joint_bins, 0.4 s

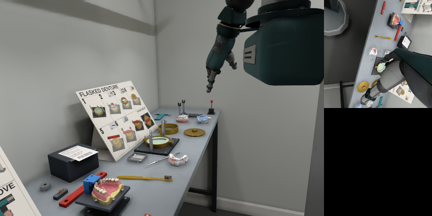R joints -49 12 147 -3 -95, 320 248 303, 70 -11 -70, -48 66 -58, 72, tips 15 -13 123, 15 106 124, 6 43 75. Torso joints 871. Base. Camera -388 248 364, 94 27 -22, 27 -96 -4

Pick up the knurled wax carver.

128 133 128 123 128 191 128 128 128 128 128 128 128 128 128 100 128 128 128
